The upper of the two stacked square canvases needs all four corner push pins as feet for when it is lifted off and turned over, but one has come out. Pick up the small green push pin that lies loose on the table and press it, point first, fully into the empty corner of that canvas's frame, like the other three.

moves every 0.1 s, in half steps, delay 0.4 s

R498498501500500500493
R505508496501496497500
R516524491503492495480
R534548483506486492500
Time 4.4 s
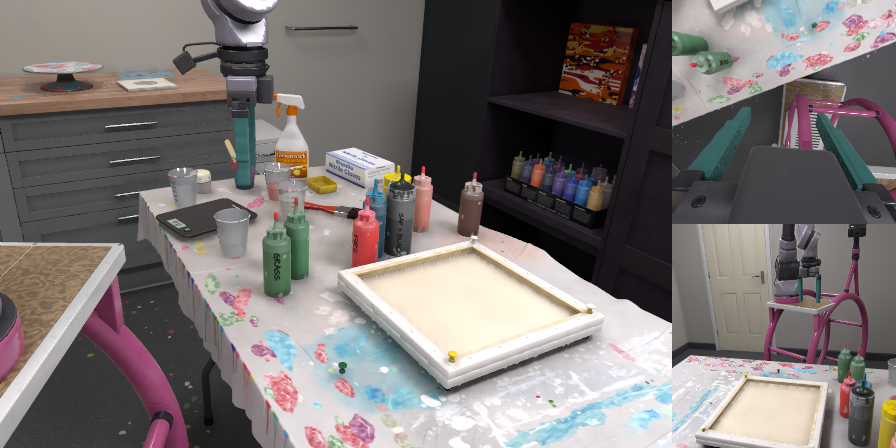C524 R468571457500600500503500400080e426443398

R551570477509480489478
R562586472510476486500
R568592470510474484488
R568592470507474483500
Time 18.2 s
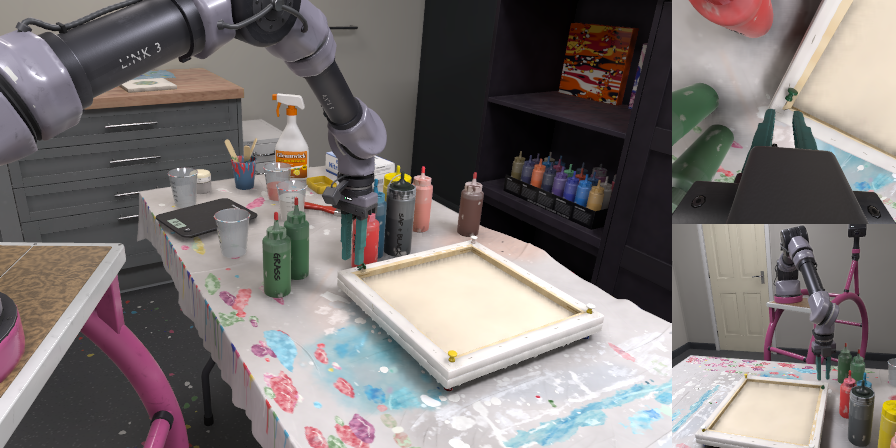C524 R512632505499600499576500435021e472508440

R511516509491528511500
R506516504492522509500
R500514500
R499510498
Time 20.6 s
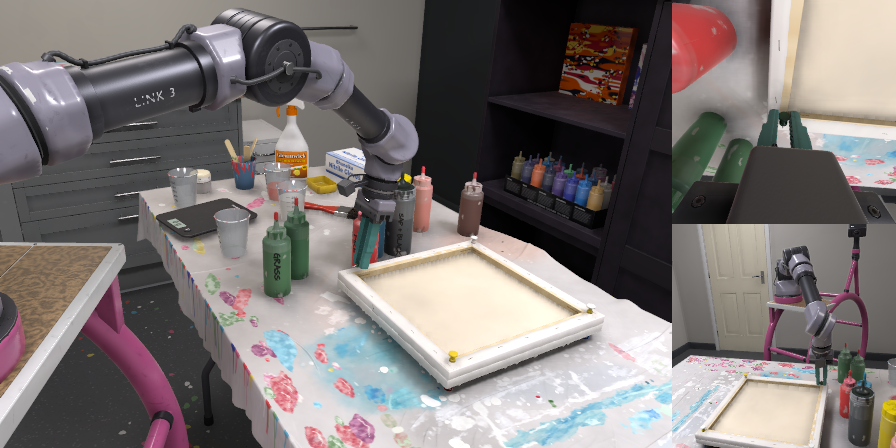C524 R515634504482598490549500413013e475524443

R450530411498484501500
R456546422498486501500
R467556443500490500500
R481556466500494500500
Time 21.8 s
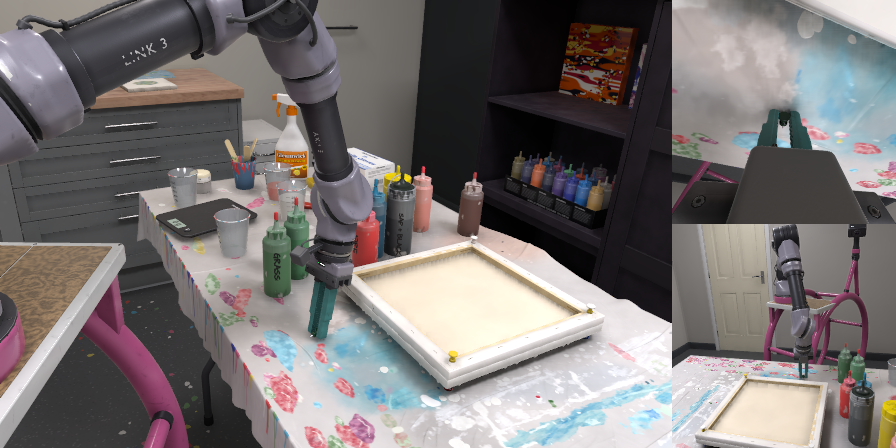C524 R495650467485598486566500425013e478505433

R499496498496500506500
R499494498491500511500
R499492498483500518500
R497490499478500524500
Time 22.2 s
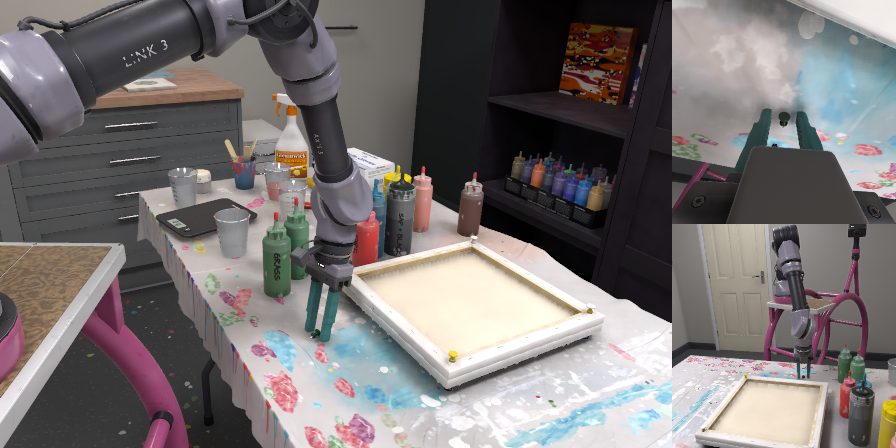C524 R495651468485598486566500425030e478506434

R497492499477500526500
R497490499477500526500
R497488499477500526500
R496488499477500526500
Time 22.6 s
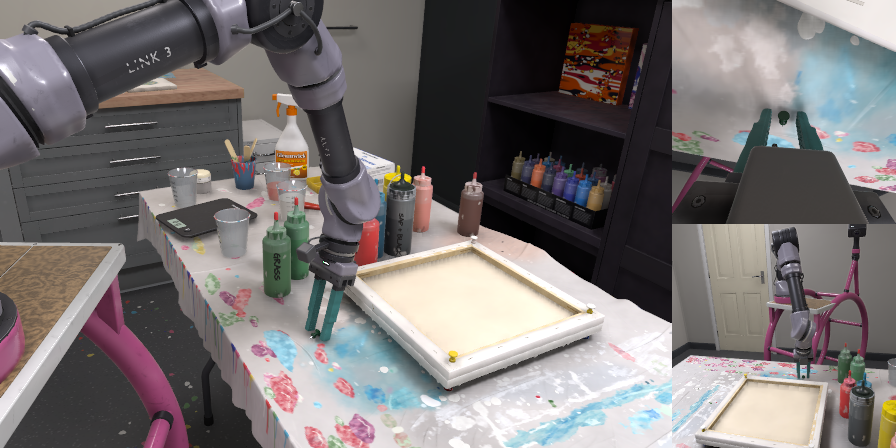C524 R495650467478595480566500425030e479509434

R497490497475500527500
R497490497477500526500
R497492499480500521500
R496492499486500515500
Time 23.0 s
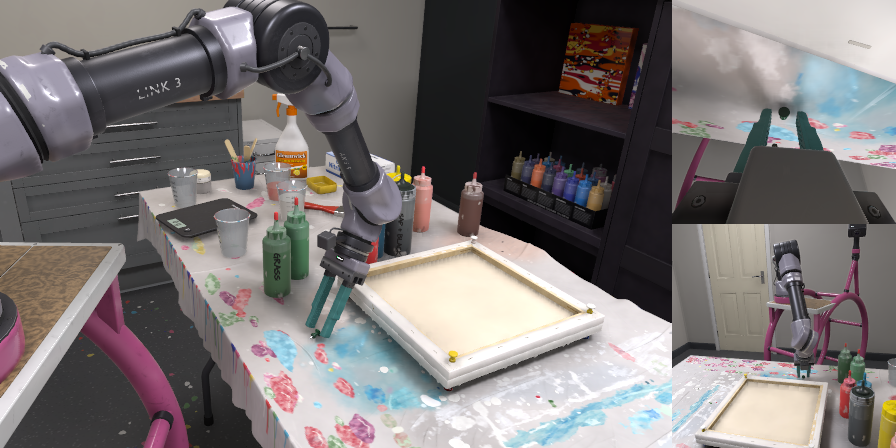C524 R495648467461585465567500425030e481522437

R496496499492500509500
hold
hold
R497496499
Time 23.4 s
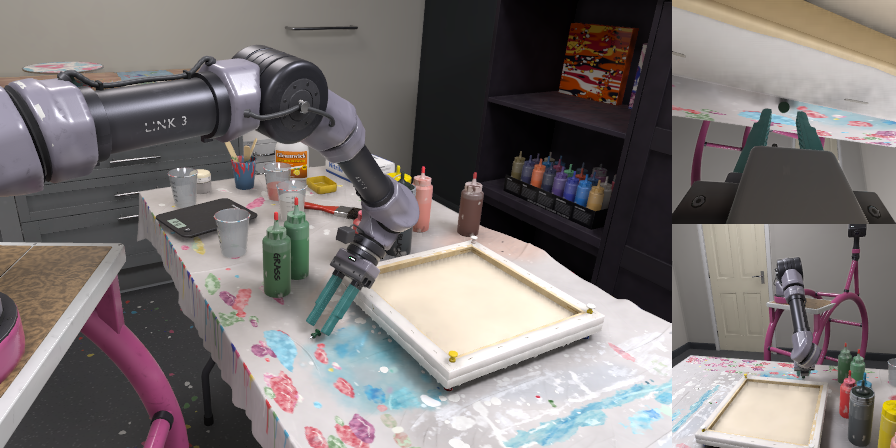C524 R495647467447571453567500425030e480539441

R497498499
R497506499
R497516497
R497514497
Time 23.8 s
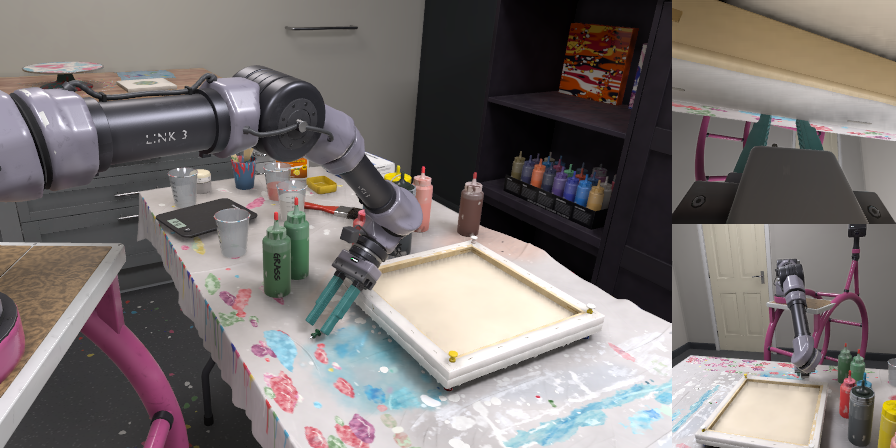C524 R495647467444567451567500425030e480544441

hold
R497500499
R497500499500500500470
hold
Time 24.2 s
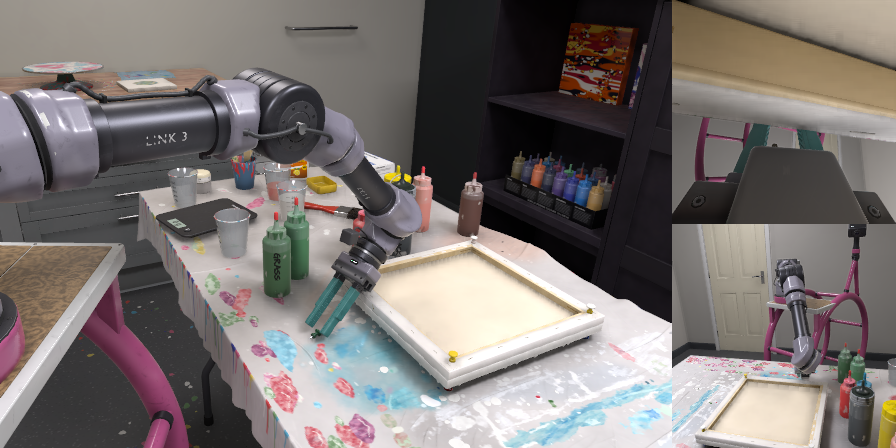C524 R495648467445567451567500425030e480545441

hold
hold
hold
hold
hold
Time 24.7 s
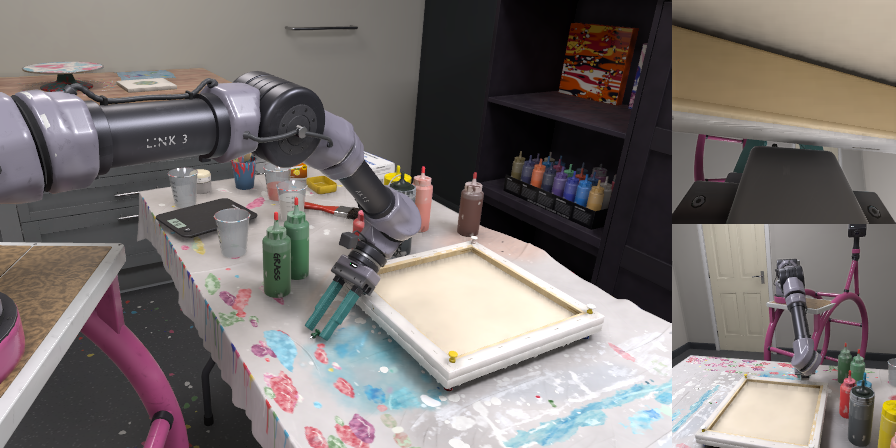C524 R495649467445567451567500425030e480546441

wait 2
R500492500
R501484502502500499500
R501472504511500494500
R502462506522498489500
R504450511530496482500
R505446517534496481500
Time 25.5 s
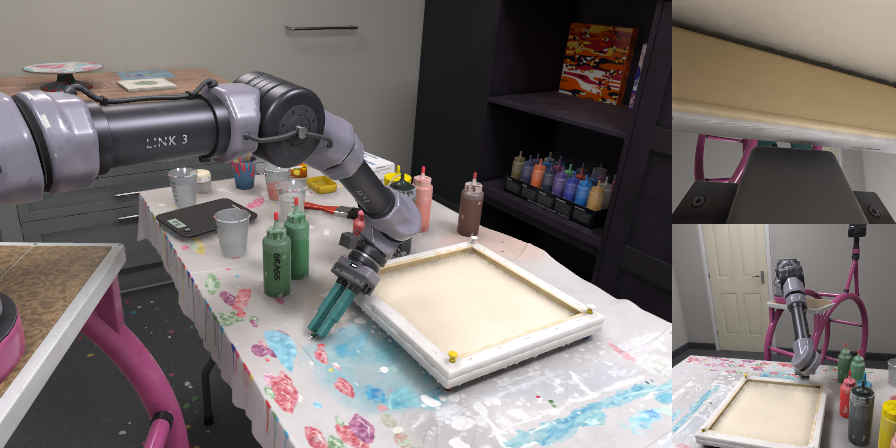C524 R495649467445567451567500425013e480546441

R510444524534496481500
R514446529533494479500
R515452535533494479500
R517458541533494479500
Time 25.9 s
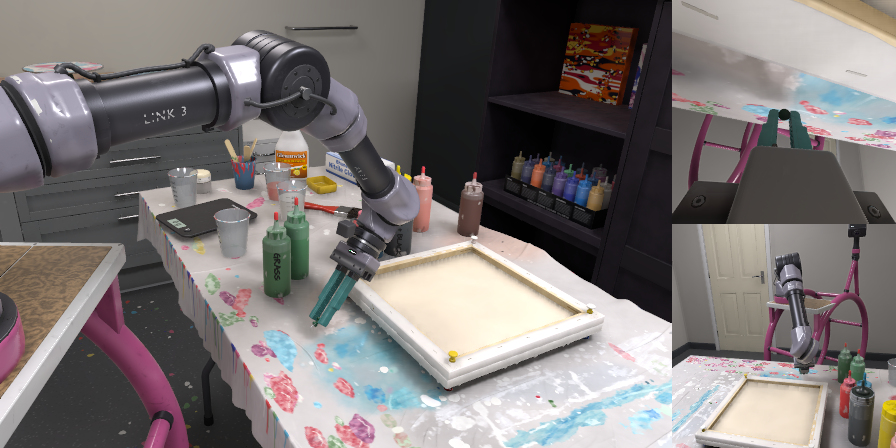C524 R495644468449574457568504426013e481529438

R520468544533494477500
R522476548533494477500
R520484550533492477500
R522488550532492475500
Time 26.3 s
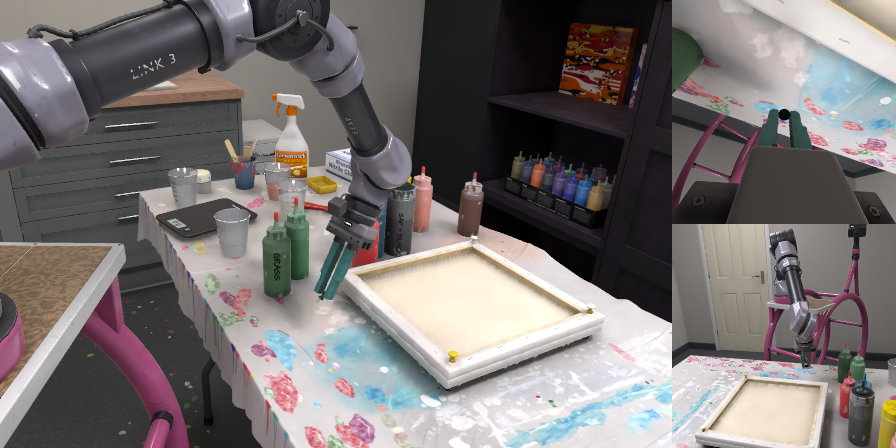C524 R498632474464590477572512432013e480508431

R520492550531492473500
R522494550529494474500
R522496550529494474500
R522496550529492474500
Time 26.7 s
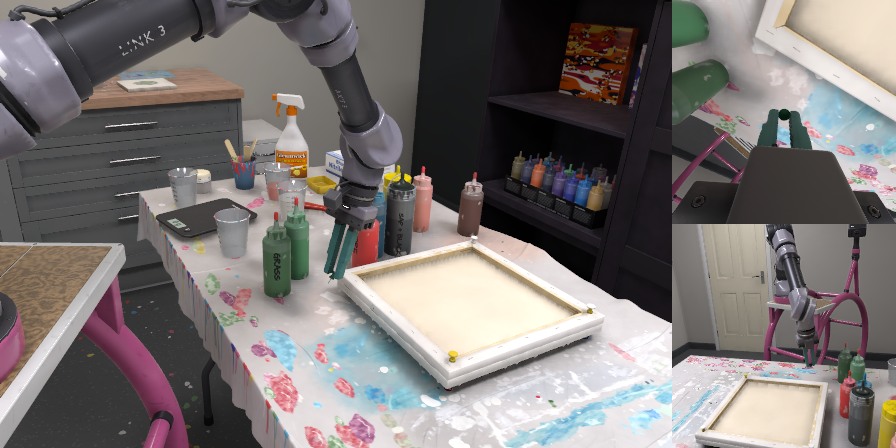C524 R503628484479598497577515438013e479498427

R519500546529492472500
R518504543528494470500
R513510534528494470500
R507516523526494471500
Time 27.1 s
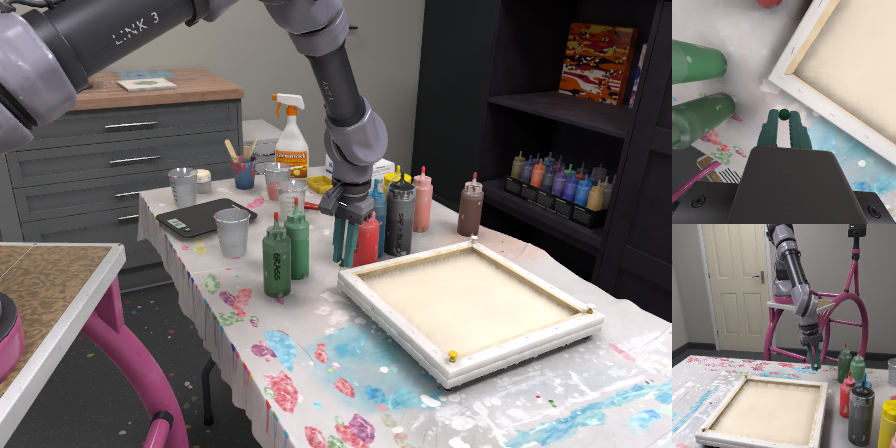C524 R507627494496598517582512445013e477493425

R501516508522494476500
R496512501515496481500
R499506496509498489500
hold
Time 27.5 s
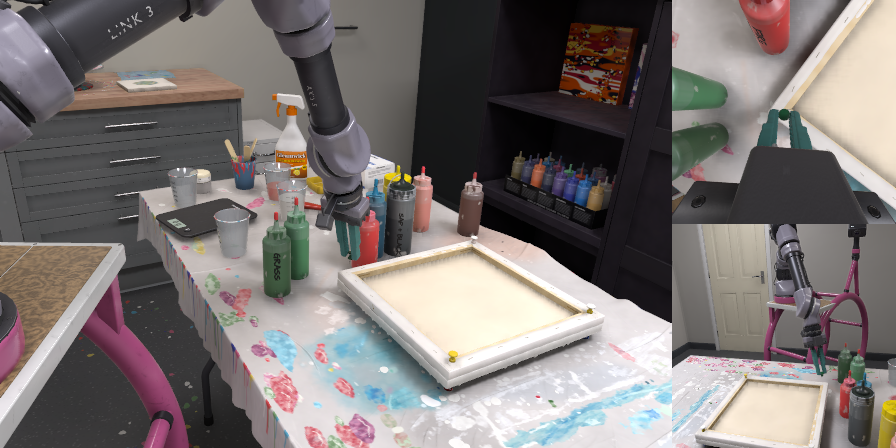C524 R511628503514592536587506451013e474492428

hold
hold
hold
R497502499
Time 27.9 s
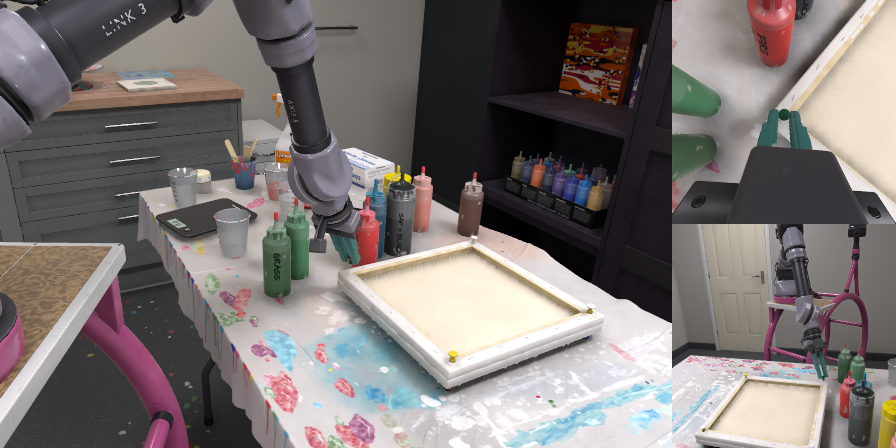C524 R511631504525585547589500454013e470493433

R499506498
R499508498
R500506500
R498504501
hold
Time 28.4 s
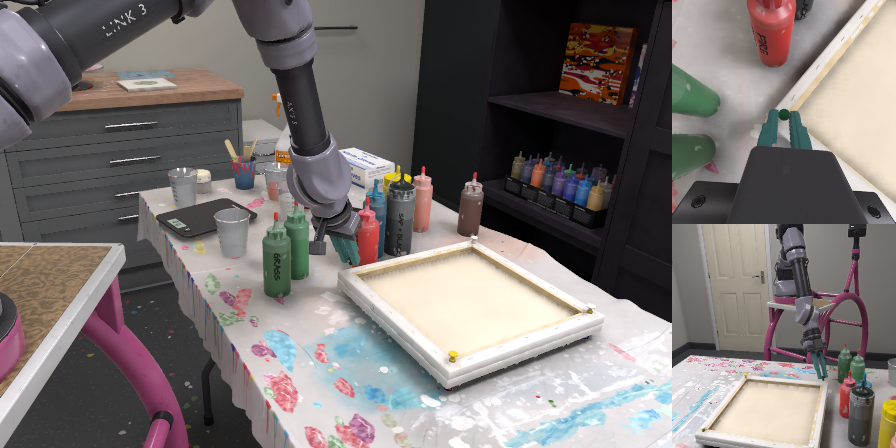C524 R511632504525585547589500454013e470493433

R500500500
R500502500
hold
R497502499
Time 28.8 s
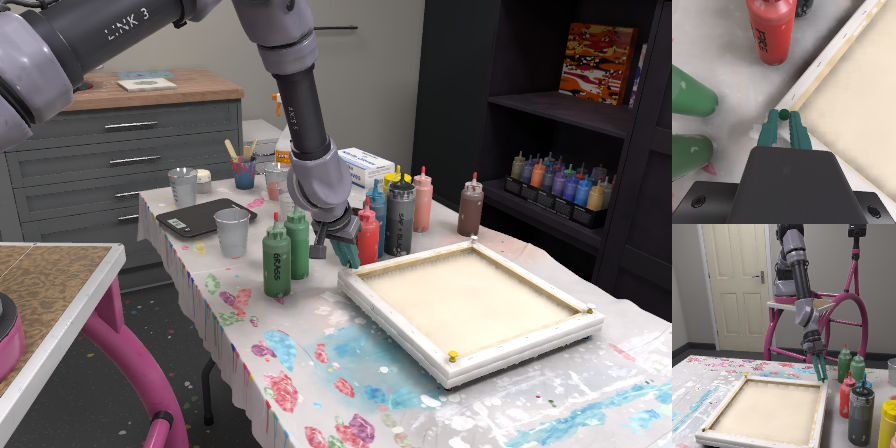C524 R511634504525585547589499454013e471495434

hold
hold
R497498499
R497494499
R497492499
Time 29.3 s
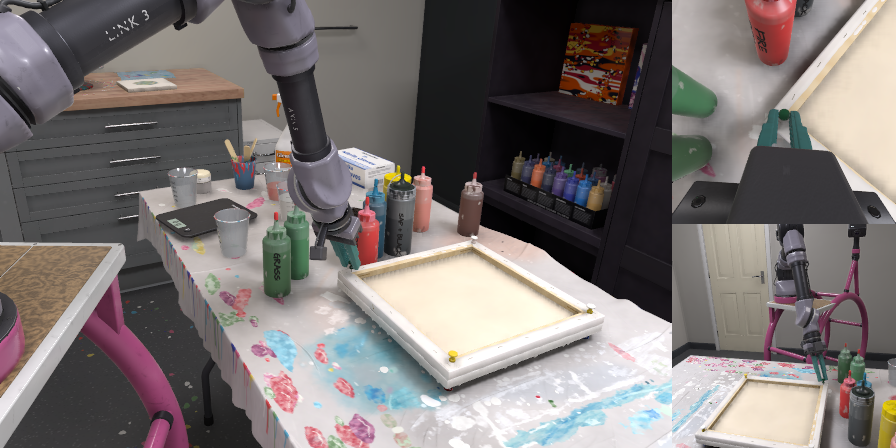C524 R512634504525584548589499454013e471495434

hold
hold
R497500499
hold
R499502498
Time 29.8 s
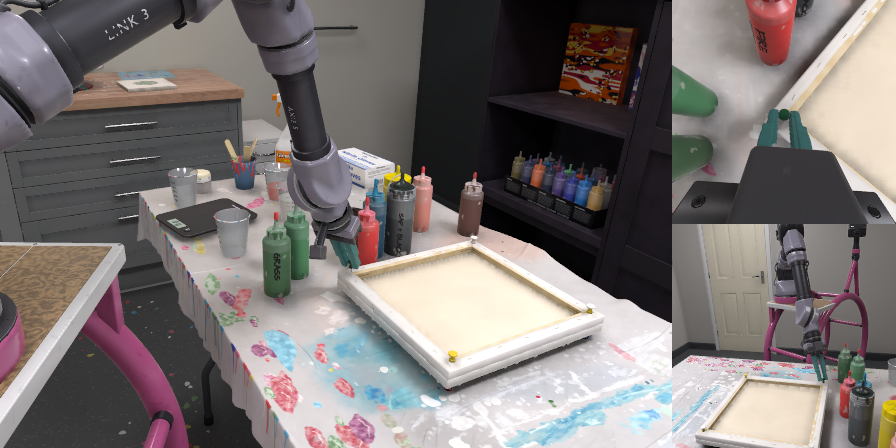C524 R511634504525585547589499454013e471495434

R499502498
R499504498
hold
hold
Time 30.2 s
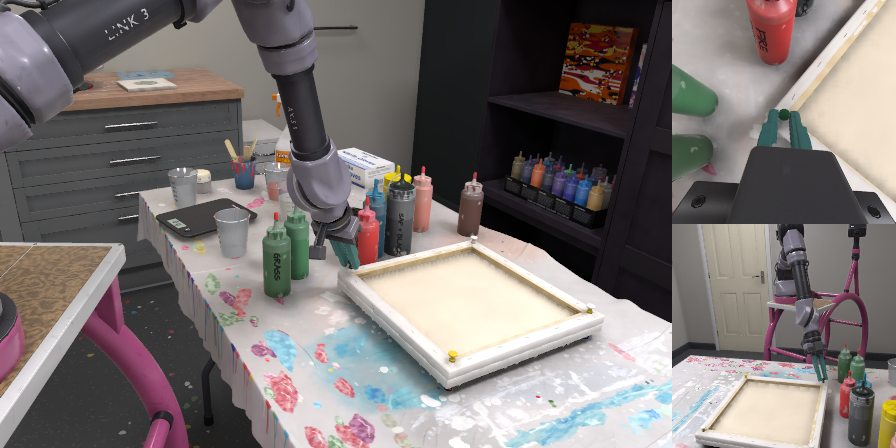C524 R511634504525585547589499454013e471495434

R497500499
hold
hold
R497504499
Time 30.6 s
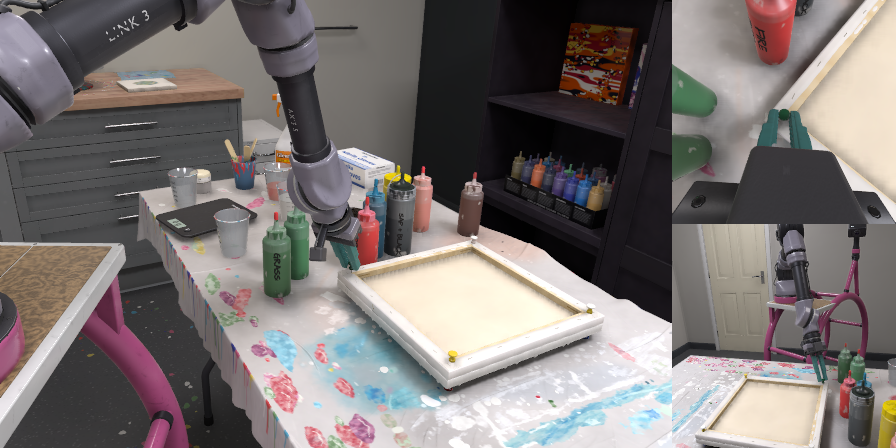C524 R512634504525584548589499454013e471495434

R497508499
R497510497
R497512497
R497512497
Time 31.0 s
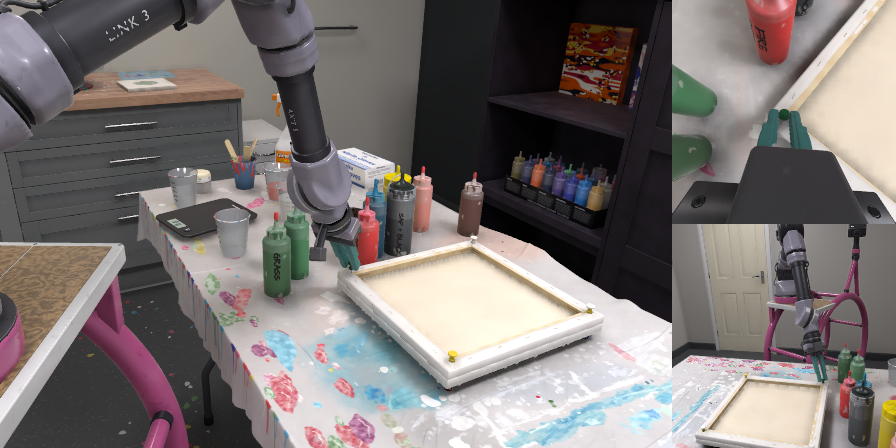C524 R511634504525584547589499454013e471495434

hold
hold
R497504499
R497500499
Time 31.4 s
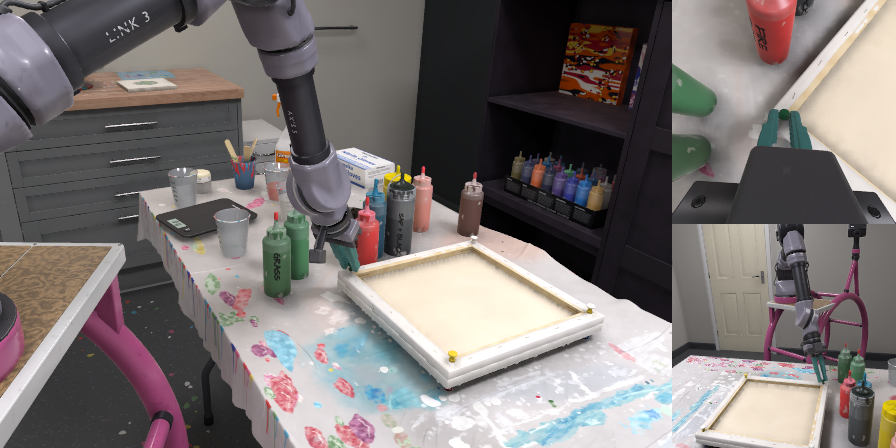C524 R511635504525584548589499454013e471496434

R497498499
hold
hold
hold
hold
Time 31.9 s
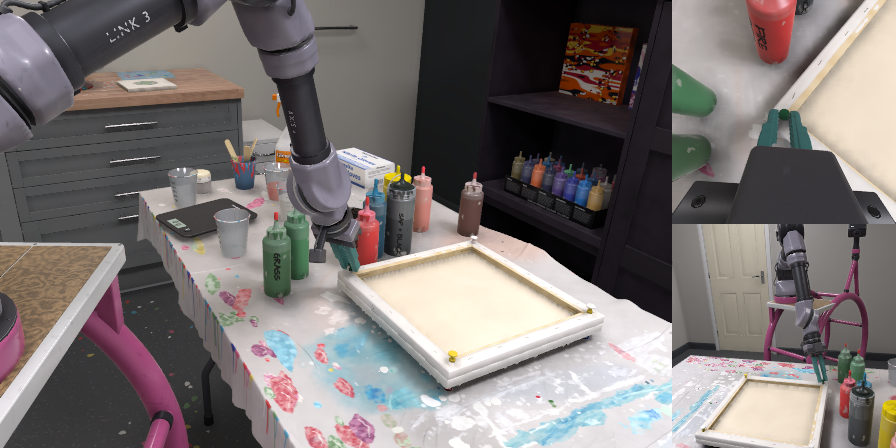C524 R511635504525584547589499454013e471496434

R498500501
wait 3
R497500499500500500510
hold
hold
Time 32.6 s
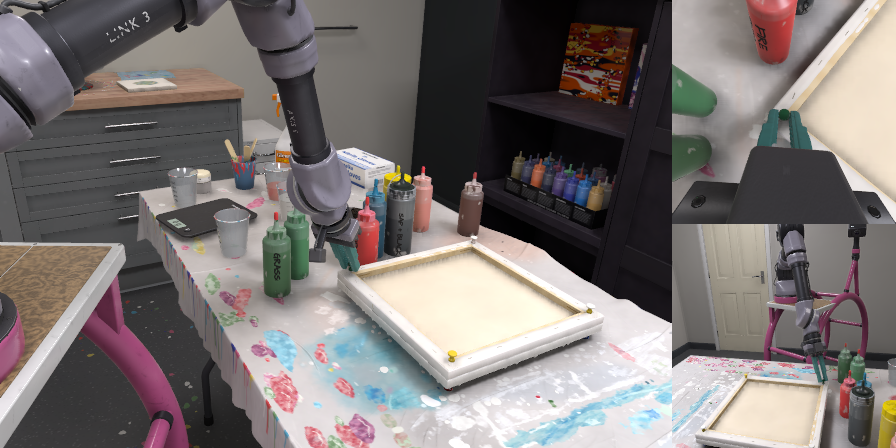C524 R511635504525584547589499454013e471496434

hold
hold
hold
hold
hold
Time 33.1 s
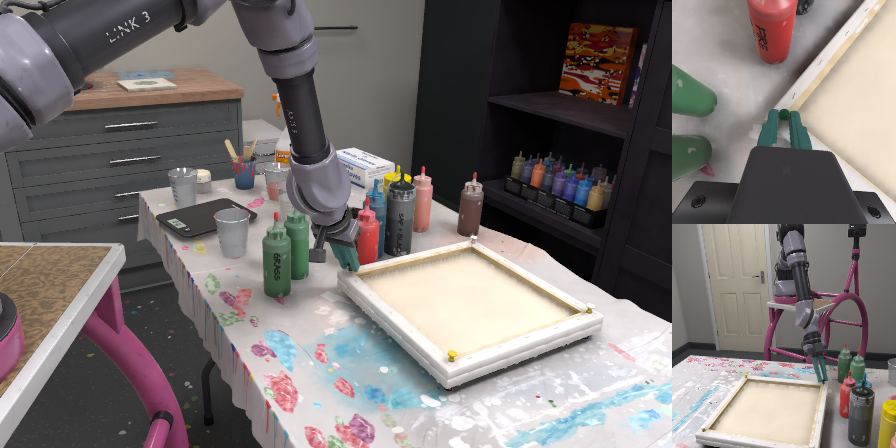C524 R511635504525584548589499454015e471496434

R500490500493500504500
R499484503483500507500
R499482504475500512500
R497484505469500516500
R500488500466500517500
R499494498464500518500
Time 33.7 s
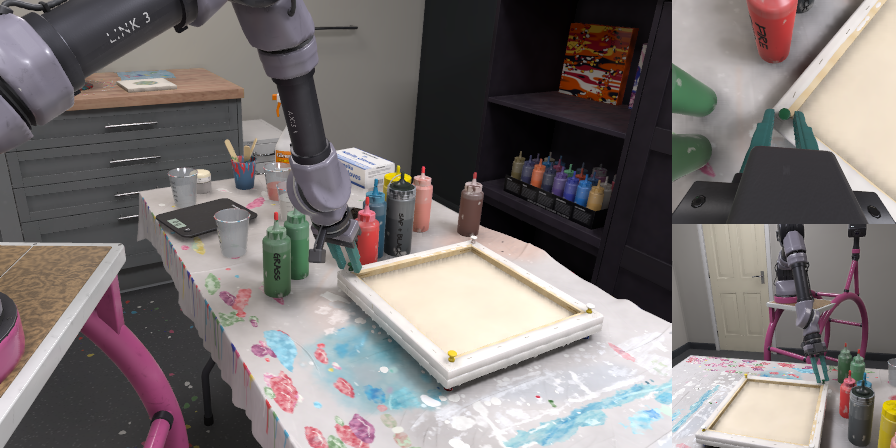C524 R511635504524585546589500454023e471496434

R497498499464500520500
R498496501466502519500
R497496499471502515500
R496498499478500511500
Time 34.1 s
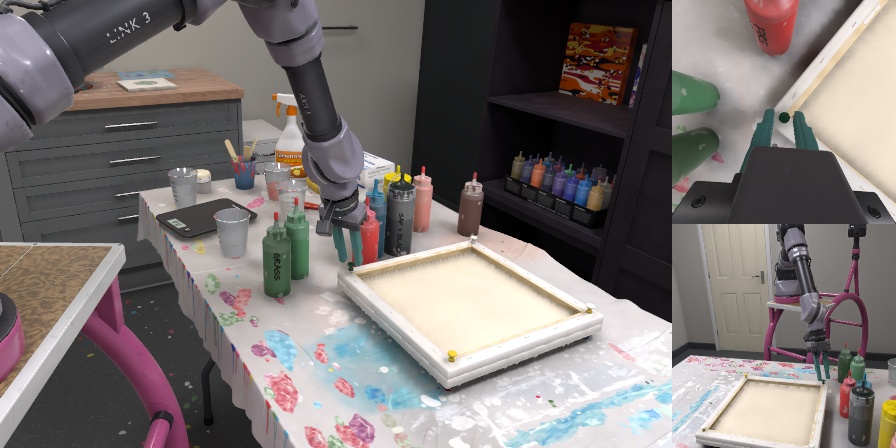C524 R512632505515595528589499454023e471496435

R497498497487500506500
hold
hold
R499498498
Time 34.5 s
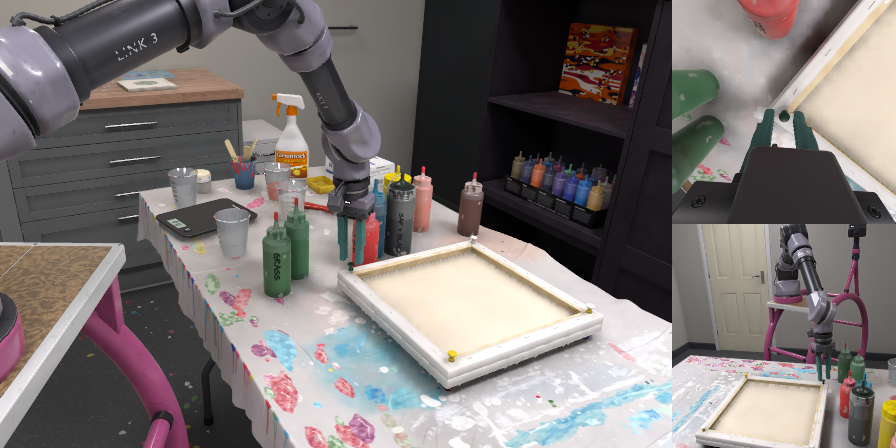C524 R511632505503600505589500454023e471505440

R499498498502500499477
hold
R497496499500500500500
hold
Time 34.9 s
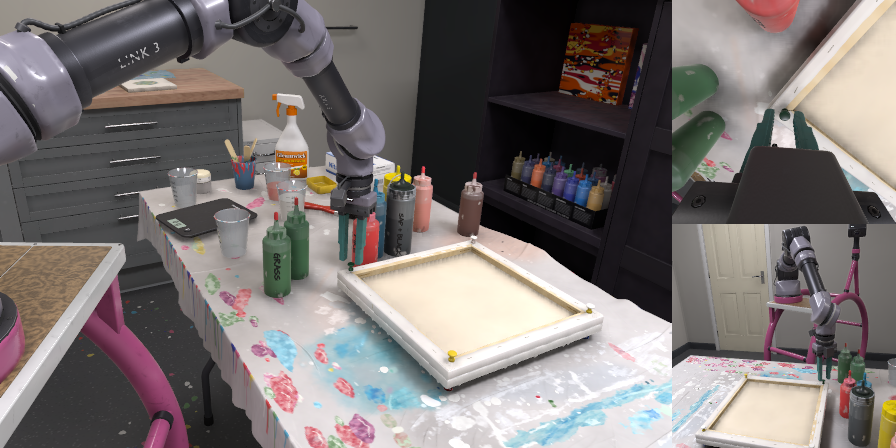C524 R511632505500600499589500454023e471508441

hold
hold
hold
R499502498
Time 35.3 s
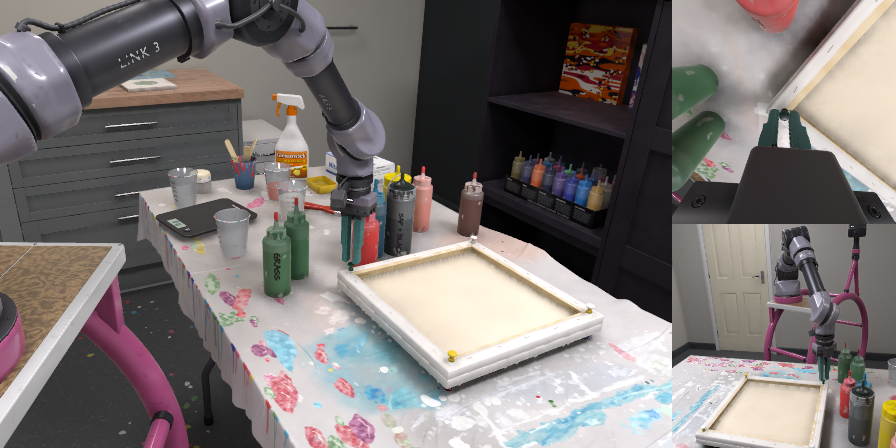C524 R511632505500600500589500454000e471507441

R499506498
R499508498
R497508499
R497512497
R497518497
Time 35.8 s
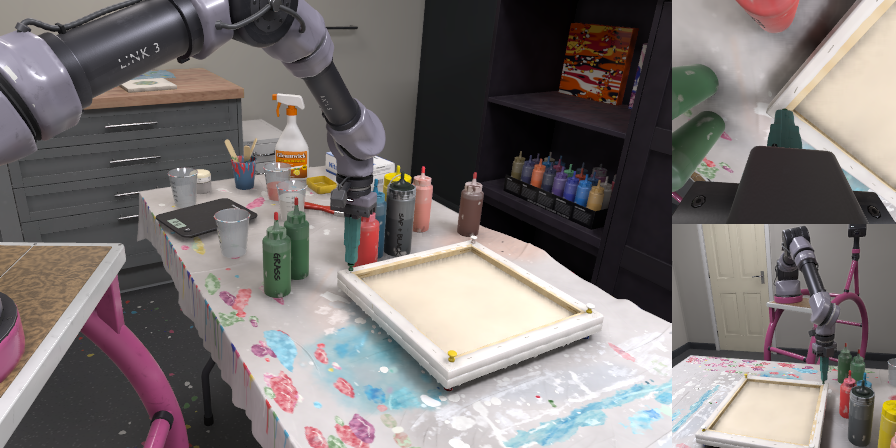C524 R511633505500600500589500454000e471508441

R496524495
R496528495
R496532495
R496534493
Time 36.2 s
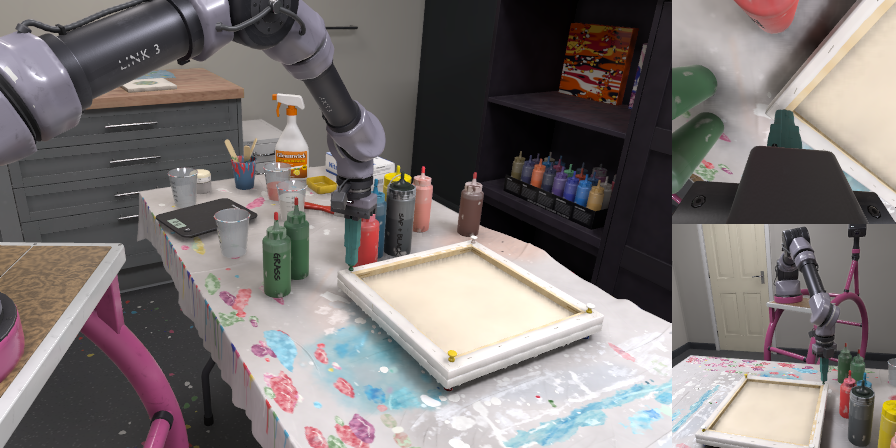C524 R512633505500600500589500454000e471508441

R494532494
R494532494
hold
hold
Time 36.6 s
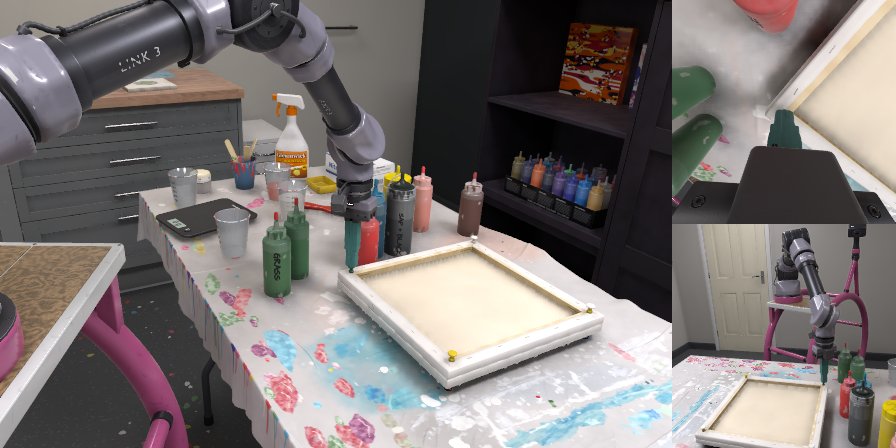C524 R512635505500600500589500454000e471509442

R494518494
R493500492
R491472486
R487442479500500500533
R480428462
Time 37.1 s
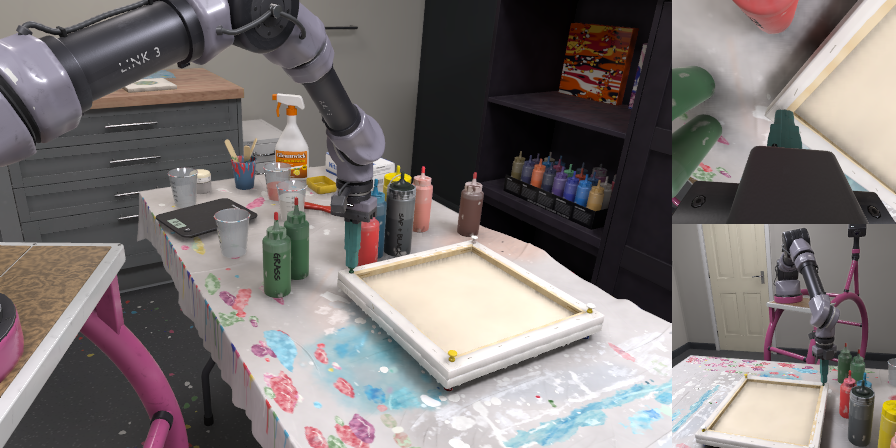C524 R512635505501600500589500454000e471510442

R473438450500500500540
R474456452500500500540
R481470466500500500540
R490484482500500500540
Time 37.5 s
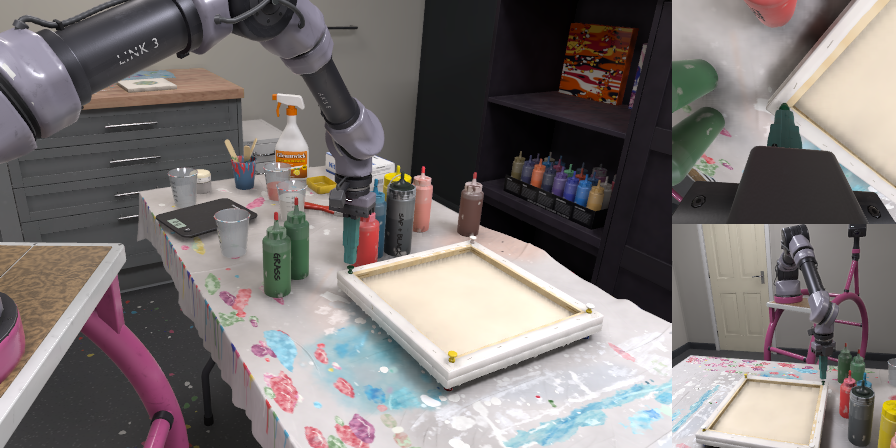C524 R510630503500600500589500454000e470504440

R496492493500500500520
hold
hold
hold
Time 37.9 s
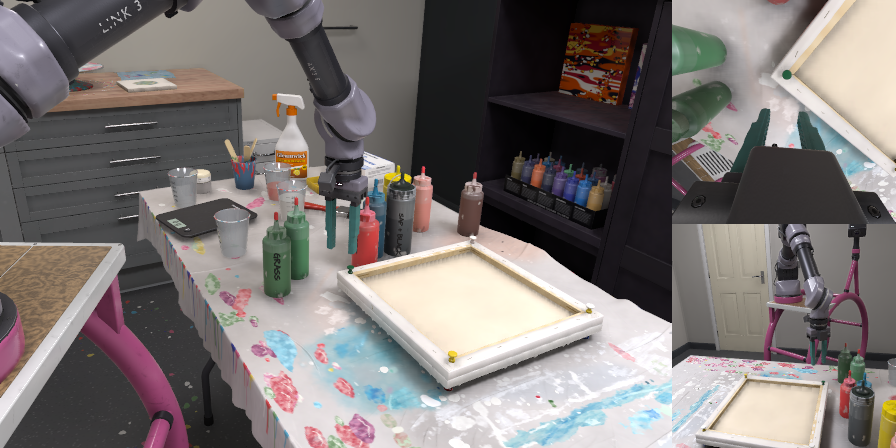C524 R506621494500600500589500454040e468491434

hold
hold
hold
hold
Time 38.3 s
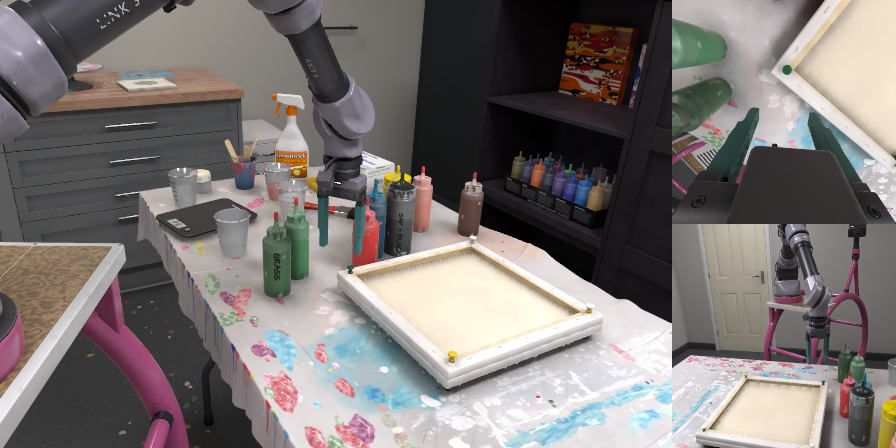C524 R505620493500600500589500454060e468490433

hold
hold
hold
hold
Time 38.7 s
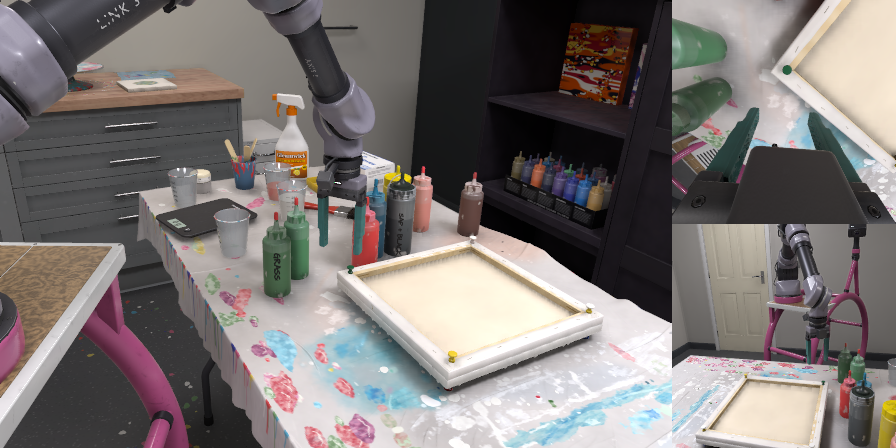C524 R505620493500600500589500454060e468490433

hold
hold
hold
hold
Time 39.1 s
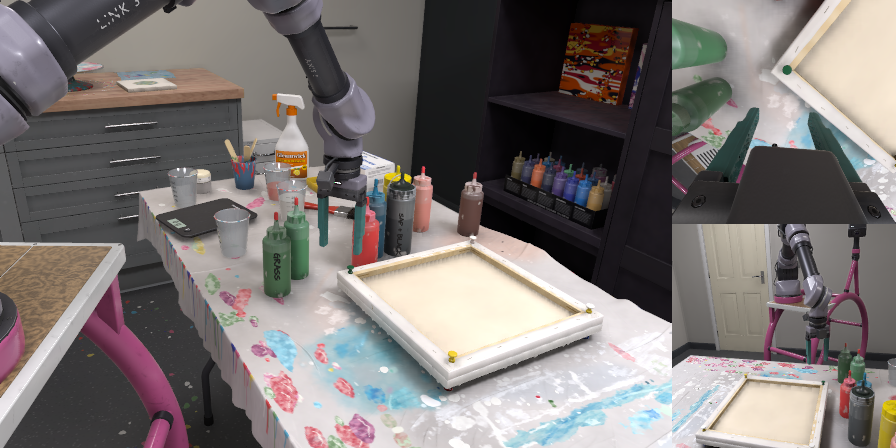C524 R505620493500600500589500454060e468490433

done
